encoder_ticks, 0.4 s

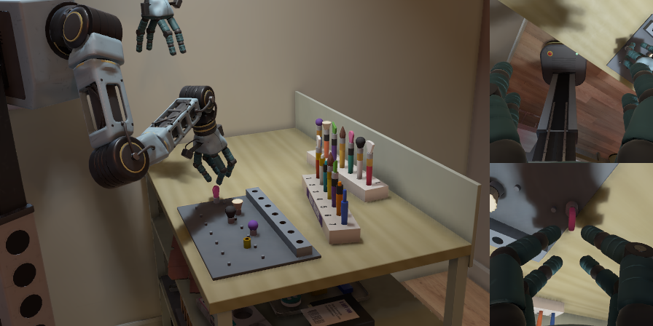R joints -21 24 3 129 21 -92 -78, 357 -294 82, 25 0 -97, -1 100 -1, 19, tips 19 -18 131, 19 17 131, -19 17 131, -19 -18 131. L joints 108 3 -86 83 -73 97 -9, 405 -70 390, 0 0 -100, 0 -100 0, 112, tips 19 66 131, 19 -66 131, -19 -66 131, -19 66 131. Torso joints 792. Base. Camera -635 -1209 610, 72 60 -35, 62 -78 -5
1808,2325,2083,3519,2290,1000,1162,19,19,-18,131,19,17,131,-19,17,131,-19,-18,131,3275,2087,1068,2993,1220,3151,1949,112,19,66,131,19,-66,131,-19,-66,131,-19,66,131,792,0,0,2048

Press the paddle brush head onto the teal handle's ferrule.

1804,2323,2081,3521,2287,1000,1167,19,19,-17,131,19,18,130,-19,17,131,-19,-17,131,3276,2088,1068,2994,1220,3150,1949,112,19,66,131,19,-66,131,-19,-66,131,-19,66,131,792,0,0,2048
